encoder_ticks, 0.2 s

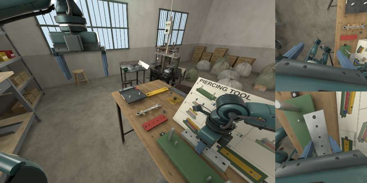R joints 96 53 -97 123 -88 86 26, 374 -190 89, 0 0 -100, 70 -71 0, 50. L joints 148 51 -113 102 -52 106 -104, 369 257 361, 1 0 -100, 46 -89 0, 110. Torso joints 375. Base. Camera 117 21 475, 83 20 -53, 23 -97 0
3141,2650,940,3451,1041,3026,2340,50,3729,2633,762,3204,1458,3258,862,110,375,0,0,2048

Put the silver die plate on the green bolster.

3133,2613,944,3424,1037,3019,2353,40,3730,2634,762,3206,1458,3258,863,110,375,0,0,2048
